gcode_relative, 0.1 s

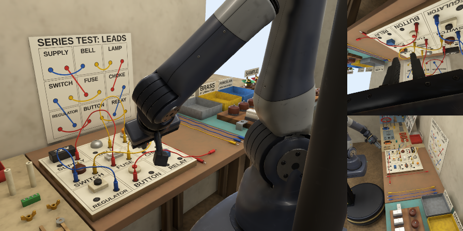R 342 94 182, 60 -38 -70, 31 92 -24, 24. Base. Camera -123 463 467, 67 -65 -34, -70 -72 0

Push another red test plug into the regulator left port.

G91 G1 X7.0 Y-23.3 Z4.7 A-5.4 B4.3 C3.3 S23.9
